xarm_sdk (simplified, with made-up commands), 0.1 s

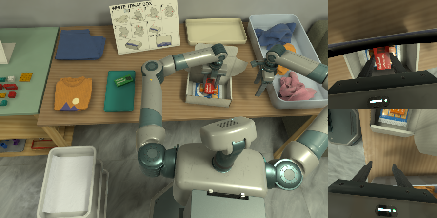R 618 -259 886, 0 1 -100, 100 -1 0, 76. L 649 -8 832, 0 0 -100, -1 -100 0, 54. Base. Camera -260 169 1981, 53 5 -85, 11 -99 1
right.set_servo_cartesian([618.0, -258.7, 885.7, -179.9, -0.3, 89.6])
right.set_gripper_position(503)
left.set_servo_cartesian([648.5, -8.4, 831.7, -179.9, 0.1, -0.3])
left.set_gripper_position(360)
base.move(0.0, 0.0, 0.0)

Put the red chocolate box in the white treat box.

right.set_servo_cartesian([617.8, -258.6, 886.0, -179.9, -0.2, 89.6])
left.set_servo_cartesian([648.5, -8.6, 819.7, -180.0, -0.1, -0.4])
left.set_gripper_position(328)
